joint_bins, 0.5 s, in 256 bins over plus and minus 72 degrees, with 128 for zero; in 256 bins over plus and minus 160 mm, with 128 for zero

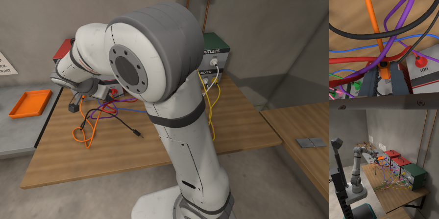R joints -39 17 105 -35 55 93, 526 246 181, 40 -28 -87, 57 82 0, 18. Torso joints 442. Base. Head -15 47. Camera -1 128 624, 66 -17 -73, -25 -97 0

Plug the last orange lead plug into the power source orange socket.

125 153 83 138 132 91 21 128 128 128 128 128 128
